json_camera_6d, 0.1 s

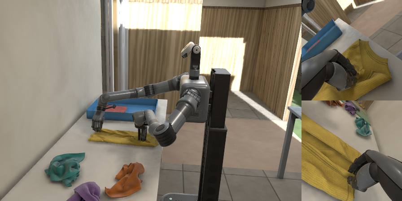R -366 209 1884, -3 96 29, -28 27 -92, 0, tips 17 42 121, 25 59 124, 6 59 124, -14 58 121. L -49 257 1742, -3 96 29, -12 29 -95, 1, tips 16 -40 122, 24 -58 125, 6 -57 124, -13 -57 121. Base. Camera 1605, 3 -95 -30
{"right": {"position": [-0.366, 0.209, 1.884], "rotation": [0.960, 0.113, -0.256, -0.277, 0.273, -0.921], "gripper": 0.000, "thumb": [0.017, 0.042, 0.121], "index": [0.025, 0.059, 0.124], "middle": [0.006, 0.059, 0.124], "ring": [-0.014, 0.058, 0.121]}, "left": {"position": [-0.049, 0.257, 1.742], "rotation": [0.992, 0.060, -0.109, -0.122, 0.287, -0.950], "gripper": 0.001, "thumb": [0.016, -0.040, 0.122], "index": [0.024, -0.058, 0.125], "middle": [0.006, -0.057, 0.124], "ring": [-0.013, -0.057, 0.121]}, "base": [0.000, 0.000, 0.000]}

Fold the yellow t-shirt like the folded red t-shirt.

{"right": {"position": [-0.367, 0.211, 1.877], "rotation": [0.960, 0.113, -0.255, -0.277, 0.273, -0.921], "gripper": 0.019, "thumb": [0.017, 0.026, 0.124], "index": [0.026, 0.065, 0.125], "middle": [0.006, 0.065, 0.124], "ring": [-0.015, 0.065, 0.121]}, "left": {"position": [-0.050, 0.259, 1.737], "rotation": [0.992, 0.060, -0.109, -0.122, 0.287, -0.950], "gripper": 0.017, "thumb": [0.016, -0.028, 0.123], "index": [0.025, -0.065, 0.125], "middle": [0.006, -0.064, 0.124], "ring": [-0.014, -0.064, 0.121]}, "base": [0.000, 0.000, 0.000]}
